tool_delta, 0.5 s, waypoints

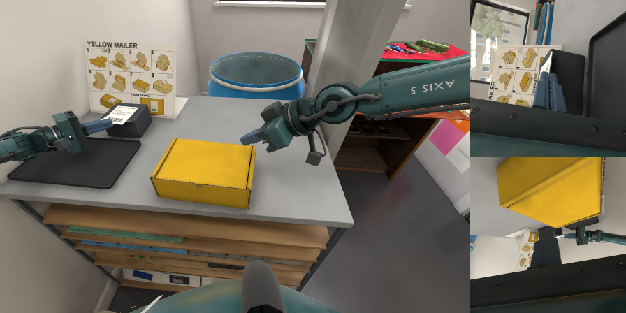R 29 300 381, -68 65 35, -47 -2 -88, 0. L -401 368 549, 69 14 71, -9 99 -11, 1. Base. Head 6 43. Camera 1299, 0 68 73, 100 0 0

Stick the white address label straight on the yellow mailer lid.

R500500500500500500501 L501477471499500501499 B500500500 E500500
